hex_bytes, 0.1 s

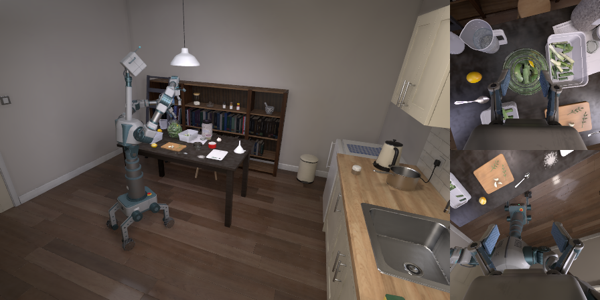R -438 493 2154, 0 100 0, 70 0 -71, 96. L -593 770 2696, 30 86 41, 81 0 -58, 57. Base. Camera 1022, 1 40 92, 100 -3 0

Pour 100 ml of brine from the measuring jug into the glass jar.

8008008008008008000007F17AD76B79E82188E671800800800
